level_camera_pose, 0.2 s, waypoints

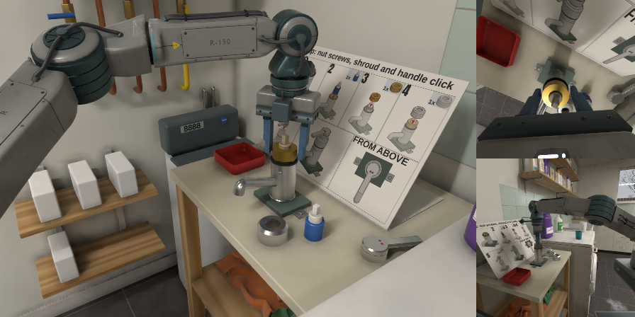R 91 332 652, 0 100 1, 90 1 -43, 58. Base. Camera 1235, 0 47 88, 100 1 0
R523583413500600501590501457058 B500500500

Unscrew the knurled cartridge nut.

R523583413500600501588501453058
